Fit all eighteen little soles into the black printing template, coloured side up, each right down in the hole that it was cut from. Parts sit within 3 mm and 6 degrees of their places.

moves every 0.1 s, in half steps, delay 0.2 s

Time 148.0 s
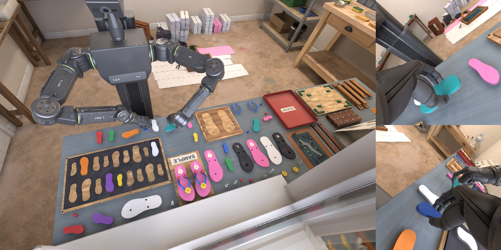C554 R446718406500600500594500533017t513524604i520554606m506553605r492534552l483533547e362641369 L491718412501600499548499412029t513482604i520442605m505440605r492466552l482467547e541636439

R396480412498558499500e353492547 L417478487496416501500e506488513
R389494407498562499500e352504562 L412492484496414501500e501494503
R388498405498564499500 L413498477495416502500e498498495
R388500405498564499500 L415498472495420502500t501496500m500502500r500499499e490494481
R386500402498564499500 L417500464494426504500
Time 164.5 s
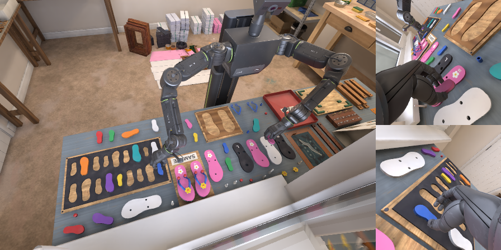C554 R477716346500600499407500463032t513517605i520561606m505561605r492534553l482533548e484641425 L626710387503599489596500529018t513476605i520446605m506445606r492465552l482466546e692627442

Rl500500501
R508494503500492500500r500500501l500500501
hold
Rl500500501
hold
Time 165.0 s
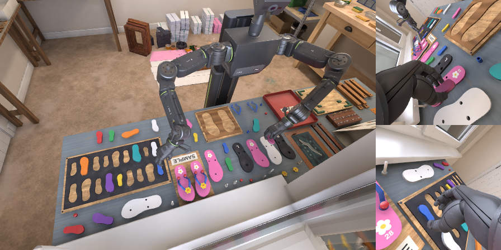C554 R482710346500600500415500447033t513517605i520562606m505562605r492534555l482533549e482640428 L626710387503599489596500529018t513476605i520446605m506445606r492465552l482466546e692627442

B499497496
B495488486
B490475471
L492496504501500498500 B485463457
B481453446
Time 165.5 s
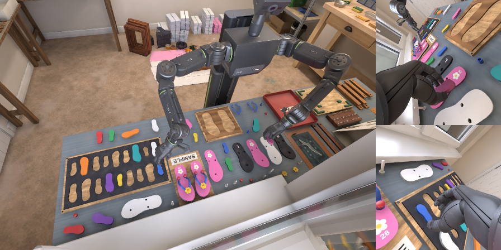C554 R476709349499600500414499449033t513517605i520562606m505562605r492534555l482533550e473640433 L621710387502599489596501527018t513476605i520446605m506445606r492465552l482466546e684627439

B478447439
B476446437
B477448439
R506494502 B480454445
B484462455
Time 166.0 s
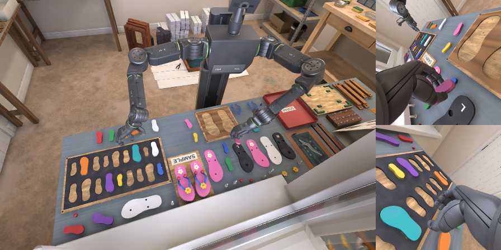C554 R418710380500600500406500467033t513517605i520562606m505562605r492534555l482533550e433640464 L567710387501599489600499507018t513476605i520446605m506445606r492465552l482466546e640627425

B489473468
B495486483
hold
hold
hold
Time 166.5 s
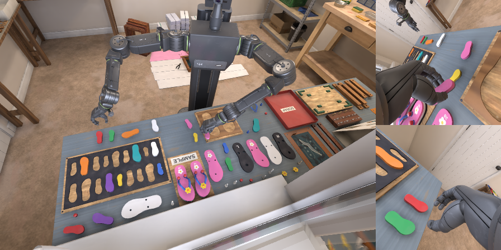C554 R388710404500600500402500479033t513517605i520562606m505562605r492534555l482533550e417640481 L537709393500599489600499494018t513476605i520446605m506445606r492465552l482466546e619628421

hold
hold
hold
hold
hold
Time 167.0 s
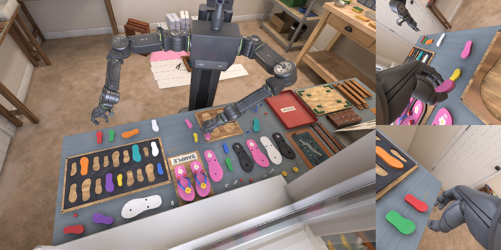C554 R389710404500600500402500479033t513517605i520562606m505562605r492534555l482533550e417640481 L538709393500599489600500495018t513476605i520446605m506445606r492465552l482466546e619627421

R515508488 L500498500500502500500
R528522476 L494498498
R542544460 L491500495497504501500
R548560454 L494500494497504501500
R545560457 L497500497
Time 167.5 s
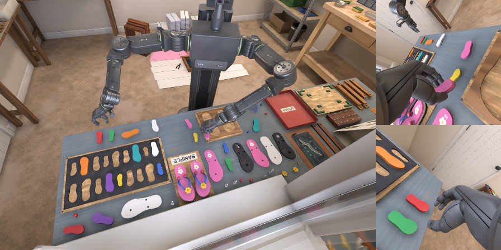C554 R391712401500600500402500479033t513517605i520562606m505562605r492534555l482533550e418641477 L537709392500599489600500494018t513476605i520446605m506445606r492465552l482466546e618628421

R535552468
R523544483
R513540492 L501498503
R507538498
R504536501500502500500t500504500i500496500m500497500
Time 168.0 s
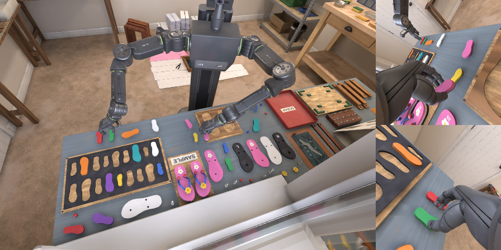C554 R398723394500600500402500479033t513517605i520562606m505562605r492534555l482533550e422645468 L537710391499599488600500492018t513476605i520446605m506445606r492465552l482466546e618629421

R502530501t500506500i500494500m500495500
R501522503t500506500i500494500m500495500
Rt500505500i500494500m500495500
R501504503t499500500i500498500m500495500
Rt500502499i500498499m500499499
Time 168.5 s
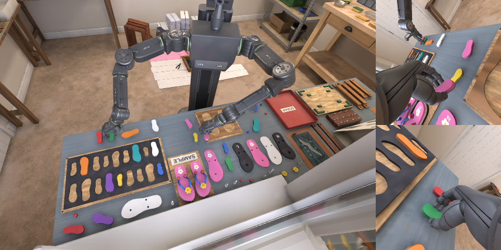C554 R399730393500600500402500480023t513522605i520557606m505557606r492534555l482533550e424648465 L537710391499599488600500492018t513476605i520446605m506445606r492465552l482466546e618629421

Rt500505498i499497499m500499499r500500499l500500499
Rr500500498l500500498
R502496501t500506499
R501484503r500500498l500500498
R501468503
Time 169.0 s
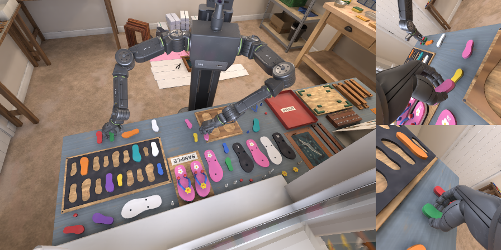C554 R399731393500600500402500480021t513522604i520555605m505556605r492534554l482533548e424648464 L537710391499599488600500492018t513476605i520446605m506445606r492465552l482466546e618629421

R501444503e490474516
R504422501500498500500e487468519
R515404501498488499500e482458534
R529400502498474499500t501504499i500497499m500498499r500501499
R554422502497450501500
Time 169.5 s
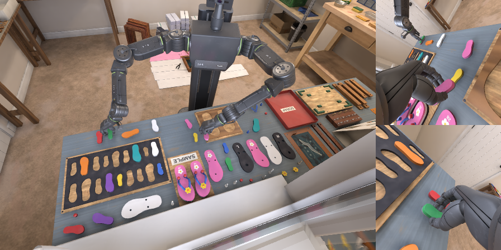C554 R399720393500600500402500478020t512523604i520556606m505556605r492534553l482533547e421643468 L537710391499599488600500492018t513476605i520446605m506445606r492465552l482466546e618629421

R577452504497430501500
R592476505497414501500
R599490503497408501500
R600496504497406501500
R600498504497406501500
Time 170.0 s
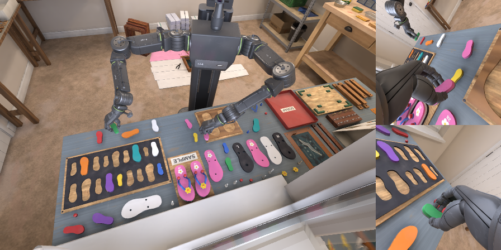C554 R413709393499600498423498436020t513523604i520555605m505556605r492535552l482533547e417640480 L537710391499599488600500492018t513476605i520446605m506445606r492465552l482466546e618629421

R600498504497406501500
R600498504496406501500
R600500504495406502500
R600500504495406502500
R600500504497406503500
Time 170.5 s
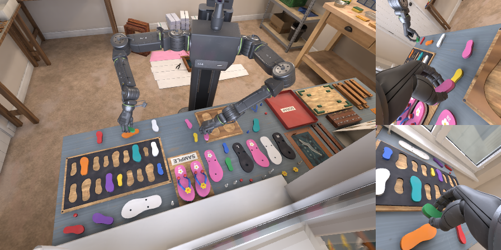C554 R434709394499600496479496402020t513523604i520555605m505556605r492535552l482533547e416640486 L537710391499599488600500492018t513476605i520446605m506445606r492465552l482466546e618629421

R600500504497406503500e503494473
R601500502497406503500e507492462
R601498502497406503500e511494451
R601498502496406505500e514494443
R601498502496406505500
